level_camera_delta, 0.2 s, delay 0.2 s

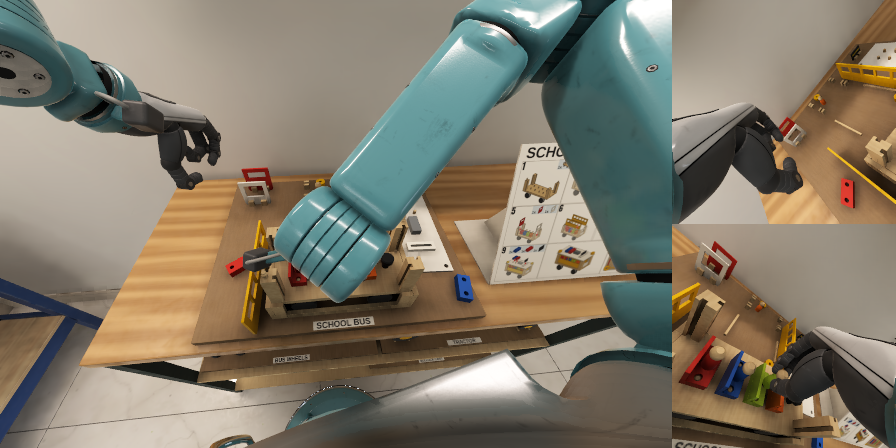R 17 332 219, 7 100 6, 19 -7 98, 7, tips 15 34 124, 23 55 125, 6 57 126. L -212 229 299, 0 100 -1, -14 -1 -99, 18, tips 17 -24 106, 17 -70 108, 6 -43 74. Base. Head -16 50. Camera 483, 0 77 64, 100 0 0

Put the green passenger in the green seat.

R499514500500500500493t500506498i499497499m500495497 L500500500t500500500i500500500m500500500 B500500500 E501500
